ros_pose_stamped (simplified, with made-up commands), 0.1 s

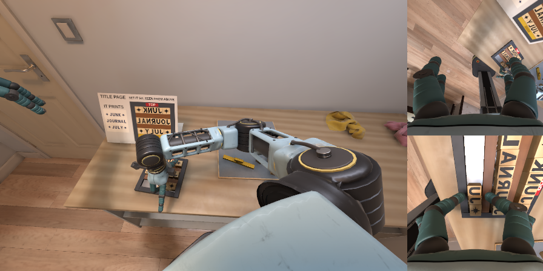R 381 -58 50, 0 1 -100, 70 -71 -1, 32, tips 19 -24 131, 19 24 131, -19 94 113, -19 -94 114. L 564 170 381, 0 0 -100, 0 -100 0, 112, tips 19 66 131, 19 -66 131, -19 -66 131, -19 66 131. Base. Head -36 50. Camera 117 -45 600, 52 -38 -77, -59 -81 0
right_pose: {position: {x: 0.3814, y: -0.0578, z: 0.0504}, orientation: {x: -0.925, y: -0.381, z: -0.002, w: 0.004}}
right_gripper: {position: 0.0323}
right_thumb: {thumb_x: 0.0186, thumb_y: -0.0241, thumb_z: 0.1314}
right_index: {index_x: 0.0186, index_y: 0.0243, index_z: 0.1314}
right_middle: {middle_x: -0.0186, middle_y: 0.0940, middle_z: 0.1135}
right_ring: {ring_x: -0.0186, ring_y: -0.0940, ring_z: 0.1135}
left_pose: {position: {x: 0.5640, y: 0.1701, z: 0.3813}, orientation: {x: 1.000, y: 0.000, z: -0.001, w: 0.000}}
left_gripper: {position: 0.1117}
left_thumb: {thumb_x: 0.0186, thumb_y: 0.0661, thumb_z: 0.1310}
left_index: {index_x: 0.0186, index_y: -0.0661, index_z: 0.1310}
left_middle: {middle_x: -0.0186, middle_y: -0.0661, middle_z: 0.1310}
left_ring: {ring_x: -0.0186, ring_y: 0.0661, ring_z: 0.1310}
base: {forward: 0.0000, left: 0.0000, turn_left: 0.000}
head: {pan: -0.629, tilt: 0.873}

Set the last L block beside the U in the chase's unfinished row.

right_pose: {position: {x: 0.3664, y: -0.1041, z: 0.0641}, orientation: {x: -0.902, y: -0.432, z: 0.001, w: 0.002}}
right_gripper: {position: 0.0326}
right_thumb: {thumb_x: 0.0186, thumb_y: -0.0246, thumb_z: 0.1314}
right_index: {index_x: 0.0186, index_y: 0.0242, index_z: 0.1316}
right_middle: {middle_x: -0.0186, middle_y: 0.0942, middle_z: 0.1133}
right_ring: {ring_x: -0.0186, ring_y: -0.0942, ring_z: 0.1133}
left_pose: {position: {x: 0.5639, y: 0.1703, z: 0.3813}, orientation: {x: 1.000, y: 0.000, z: 0.000, w: 0.000}}
base: {forward: 0.0000, left: -0.0001, turn_left: 0.001}
